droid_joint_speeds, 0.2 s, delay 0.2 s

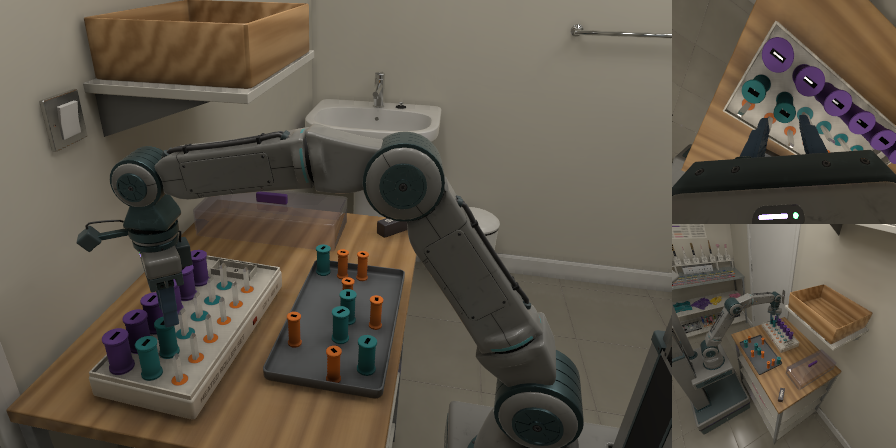R joints 7 29 13 72 -6 80 -33, 626 10 950, -1 0 -100, 62 -78 -1, 40. Torso joints 334. Base. Camera 234 599 1450, 18 -87 -46, -98 -21 1

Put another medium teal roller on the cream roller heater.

[0.22, -0.56, -0.02, 0.89, 0.12, -0.35, -0.22, 0.64, 0.000, 0.000, 0.000, 0.00]
